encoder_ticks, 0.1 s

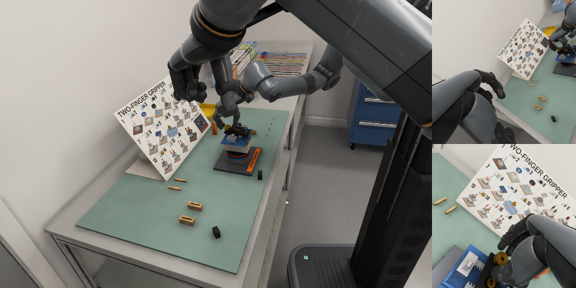R joints 3 25 -38 120 -13 -86 60, 487 -148 163, 3 -2 -100, 96 -28 3, 28, tips 17 24 124, 26 69 125, 6 69 125, -13 40 67. L joints 13 75 17 122 99 -87 -7, 482 317 463, 0 -1 -100, -70 71 0, 32, tips 17 -13 109, 27 -79 110, 6 -44 75, -13 -40 67. Torso joints 836. Base. Camera 425 713 660, 11 -83 -55, -99 -7 -9
2079,2332,1611,3410,1900,1067,2728,28,17,24,124,26,69,125,6,69,125,-13,40,67,2202,2897,2247,3436,3176,1060,1963,32,17,-13,109,27,-79,110,6,-44,75,-13,-40,67,836,0,0,2048

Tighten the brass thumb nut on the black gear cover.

2069,2474,1646,3467,2130,1256,2498,27,17,24,124,26,68,125,6,69,125,-13,40,66,2201,2896,2245,3435,3174,1062,1961,32,17,-13,109,27,-79,110,6,-44,75,-13,-40,67,837,0,0,2048
